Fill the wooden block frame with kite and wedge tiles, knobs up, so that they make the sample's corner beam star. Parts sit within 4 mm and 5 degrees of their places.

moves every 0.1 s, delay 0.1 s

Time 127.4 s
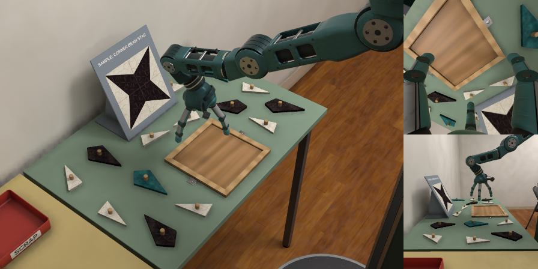C545 R497794558500600500405500530148t500416653i573542653m427542653e534712533

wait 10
R498502498501502501500t500506500i495497500m505497500
R495505495502504502500t500512500i490494500m510494500
R493508492503507503500t500511500i490494500m510494500
R491509490504509504500t500509500i491495500m509495500
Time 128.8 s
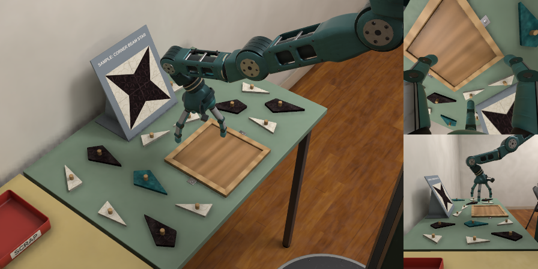C545 R495796556498600503407497536130t500427653i564537653m436537653e534714531

R490509490504511505500t500506500i491495500m509495500
R489508490504511505500t500505500i491495500m509495500
R489508490504511505500t500505500i491495500m509495500
R489507489504511505500t500507500i491495500m509495500
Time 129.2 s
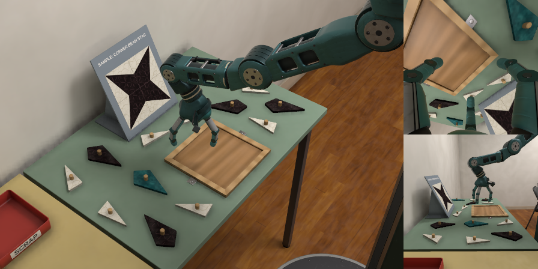C545 R491800552492599510414488549109t500434653i553531653m447531653e536718527

R490507489503512505500t500508500i491495500m509495500
R491506489502512505500t500508500i490494500m510494500
R492505488502511505500t500508500i490494500m510494500
R492504488502511504500t500508500i490494500m510494500
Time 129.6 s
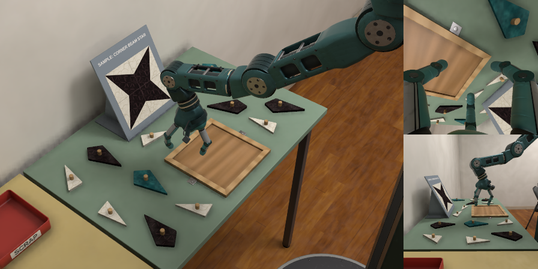C545 R487802548488598515424481562085t500444653i542524653m458524653e538722524

R492504488502512504500t500508500i489494500m511494500
R492504488501513504500t500509500i489494500m511494500
R494504487500512504500t500512500i489494500m511494500
R494503487500512504500t500512500i489493500m511493500
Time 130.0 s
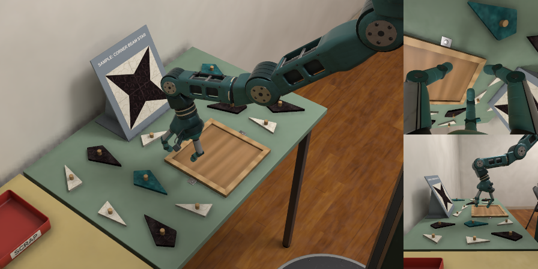C545 R484804543485597520437476574059t500455653i529517653m471517653e540725520

R495503486500512504500t500513500i495497500m505497500
R496503485499513504500t500513499i494497499m506497499
R497503485499513504500t500513499
R497503485499513503500t500505498i490494497m510494497
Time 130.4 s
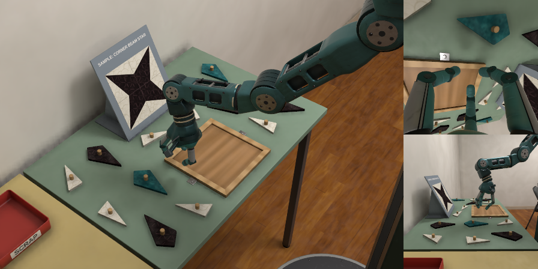C545 R482805537484596522453473584036t500472652i522513652m478513652e543729517

R499503485498513503500t500501500i499499500m501499500
R499503484497513503500t500501500i498499500m502499500
R501503484497513502500t500509498i492495496m508495496
R501503483497512502500t500501501i502501501m498501501
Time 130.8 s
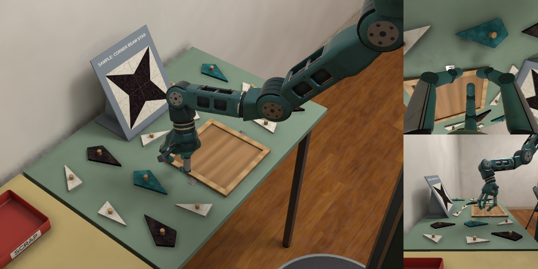C545 R482806530485596522471475592025t500476651i517510651m483510651e547733514

R503504483497512501500t500500501
R503503482496513501500
R504503482495513501500
R505504482495512500500
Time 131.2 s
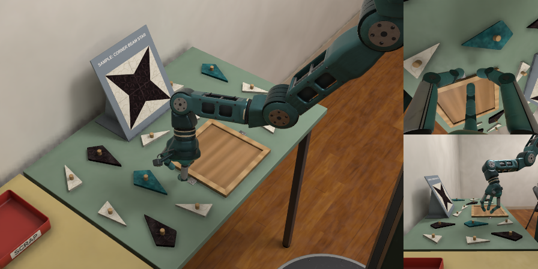C545 R483807523487597519489480597030t500476652i520512653m480512653e551736511

R507505482495512500500
R507504481495512500500
R509505481495512499500
R510505481495512498500
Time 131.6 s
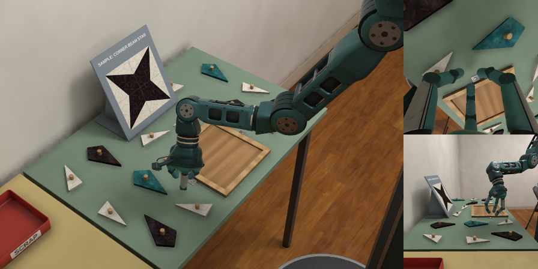C545 R486809515491599514506486599030t500476652i520512653m480512653e555739508

R511505481494512498500
R512505481494512498500
R512505480494512498500
R513506481494511498500
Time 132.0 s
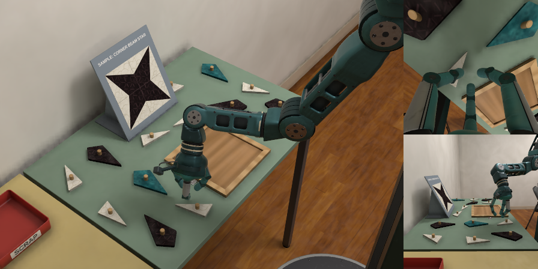C545 R491811507496600507523494597030t500476652i520512653m480512653e561742506

R511505484494509498500
R509504488495507498500
R507503492497504498500
R504502495499502499500
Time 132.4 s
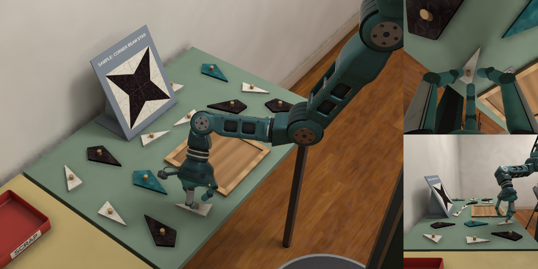C545 R495813501500600501532499595030t500476652i520512653m480512653e565743504

R501500498499501500500
hold
R500500500500501500500
hold
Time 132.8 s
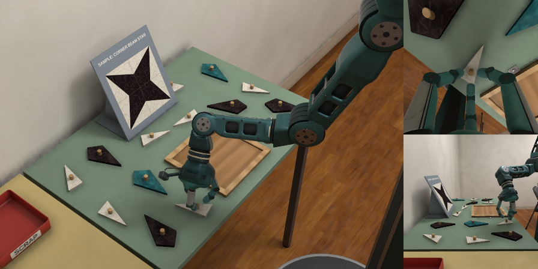C545 R496813501500600500534500594030t500476652i520512653m480512653e565744504

hold
hold
R500508500t500506500i495497500m505497500
R499515501t500511500i490494500m510494500
R499515501t500504500i497498499m503498499
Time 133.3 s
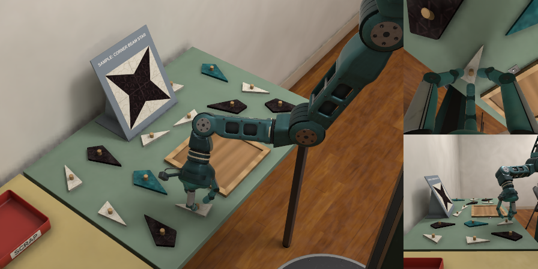C545 R496816501500600500534500594025t500479653i518511653m482511653e564743504

R499509500t500510496i487492493m513492493
R500504500t500504500i496498500m504498500
Rt500506498i493496497m507496497
Rt500513493i484491490m516491490
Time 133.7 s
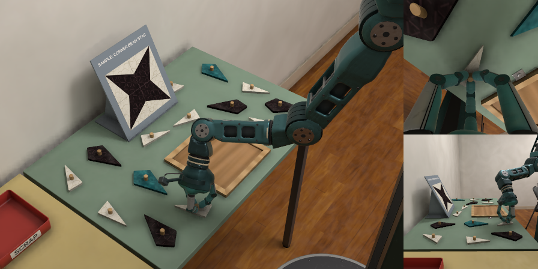C545 R495819501500600500534500594010t500486652i511506652m489506652e564743504

Rt500519488i476486482m524486482
Rt500516491i480488486m520488486
R500499500t500515492i481489487m518489487
R500493500t500514492m518490488
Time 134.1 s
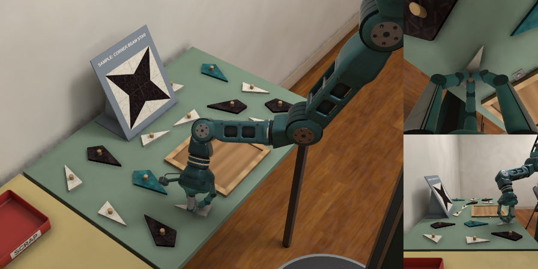C545 R495819501500600500534500594007t500487651i510506651m490506651e564743504

R500485500i482489487
R500478500
R500476500
R500483500
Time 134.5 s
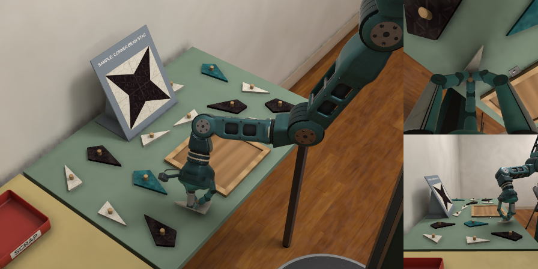C545 R495812501500600500534500594007t500487651i510506651m490506651e566744504

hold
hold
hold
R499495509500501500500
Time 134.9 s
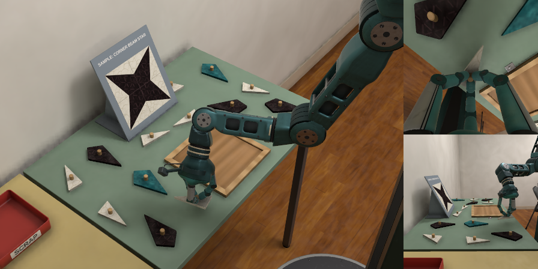C545 R496809501500600500534500594007t500487651i510506651m490506651e566744504

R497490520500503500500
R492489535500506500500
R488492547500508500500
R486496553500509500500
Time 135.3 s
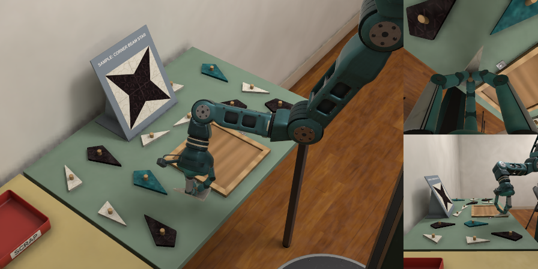C545 R493806511500600500539500592000t500492649i506503648m495503648e562742509

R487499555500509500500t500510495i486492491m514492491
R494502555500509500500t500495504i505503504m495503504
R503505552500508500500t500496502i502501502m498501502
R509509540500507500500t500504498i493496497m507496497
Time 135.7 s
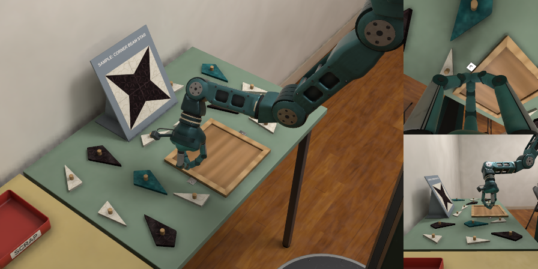C545 R490806533500600499551501586001t500490651i508504650m493504650e556737520

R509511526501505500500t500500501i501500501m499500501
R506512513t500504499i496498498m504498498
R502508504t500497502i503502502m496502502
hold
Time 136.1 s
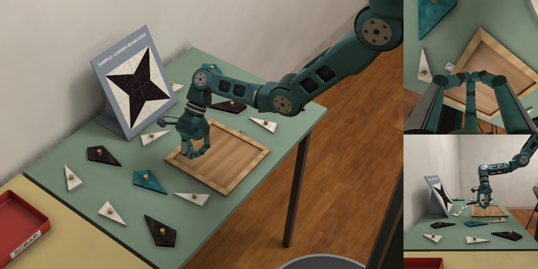C545 R493810543500600499556500583001t500491651i507504651m493504651e556735523

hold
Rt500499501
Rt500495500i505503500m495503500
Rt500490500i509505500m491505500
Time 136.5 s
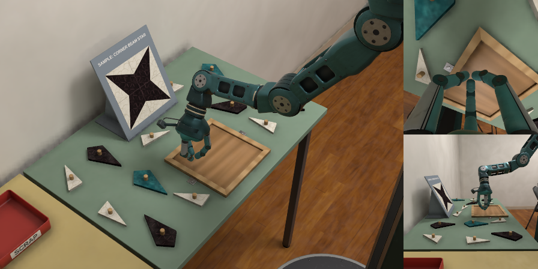C545 R492811543500600500556500583007t500488653i510506652m490506652e556735523

R500500500t500489500i510506500m490506500
hold
hold
hold
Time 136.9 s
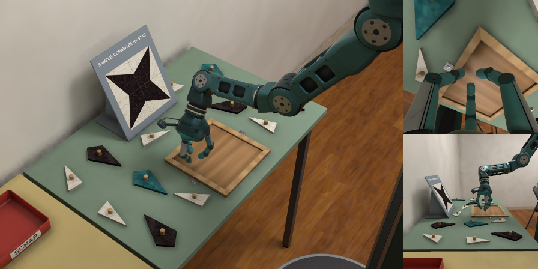C545 R492811543500600500556500583028t500477653i519511652m481511652e556735523

hold
hold
R500497494500498500500
R500494484500496500500
R501495468500492500500
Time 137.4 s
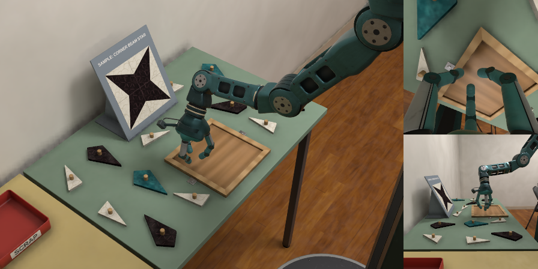C545 R493810540500600500553500585031t500476653i521512652m479512652e556736521

R501497454500489500500
R501501447500487500500
R501505447500487500500
R501508456499489500500
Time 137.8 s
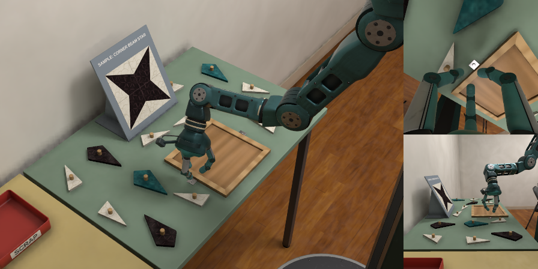C545 R493810521500600501538499592031t500476653i521512652m479512652e560740512

R500508467499492500500
R500507481499495500500
R500506490
R500504496500499500500
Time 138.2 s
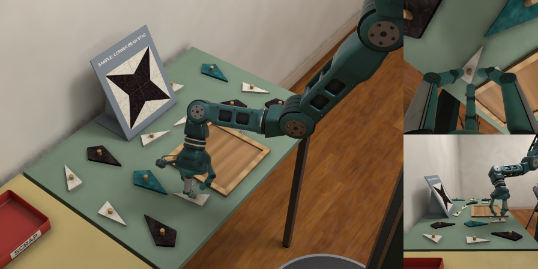C545 R493813511500600500531500595031t500476653i521512652m479512652e560741509

hold
hold
R500500500
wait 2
R500508500t500506500i496498500m504498500
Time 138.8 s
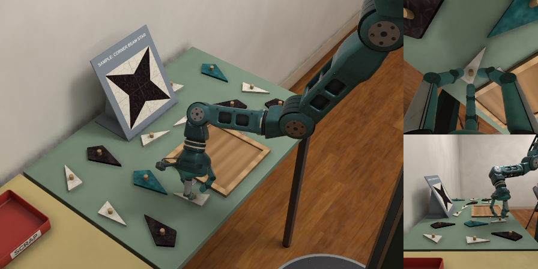C545 R493813510500600500530500595031t500476653i521512652m479512652e560741508

R500515500500500501500t500512500i491495500m509495500
R500515500i490494500m510494500
R500510500t500506500i496498500m504498500
Rt500502500i496498500m504498500
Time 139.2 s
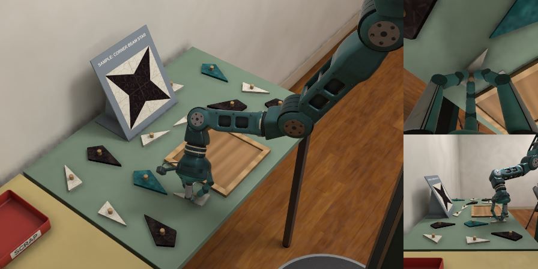C545 R493819510500600500530500595011t500487653i513507653m487507653e559740509

Rt500504498i496498498m504498498
Rt500507497i492495496m508495496
Rt500508496i491495495m509495495
Rt500506496m508496495
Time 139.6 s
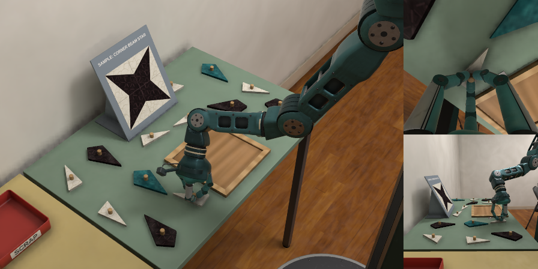C545 R493819510499600500530500595008t500489652i511507652m488507652e559740509

R500499500t500505497i493496496m507496496
R501493500
R501485500t500507497i490494495m509495495
R501478500t500508496i489494493m511494494
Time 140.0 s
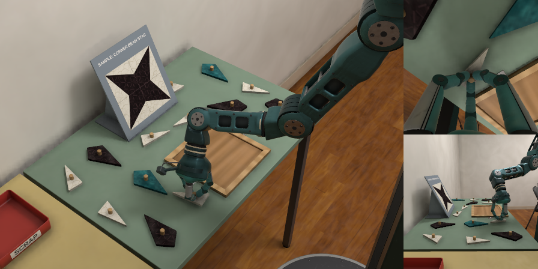C545 R493816510499600500530500595008t500489652i511506652m489507652e560741508

R500476500t500509496
R500484500
R500494500t500508496
hold
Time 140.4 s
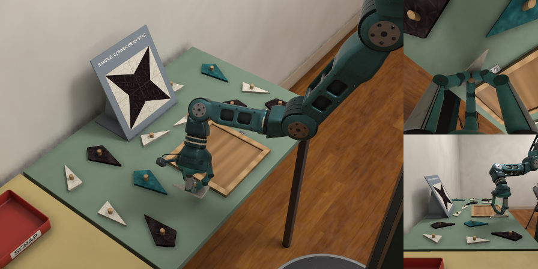C545 R493809510499600500530500595008t500489652i511506651m489507652e562742508

hold
R499495504500497501500
R499490508500493503500
R499486512501488506500
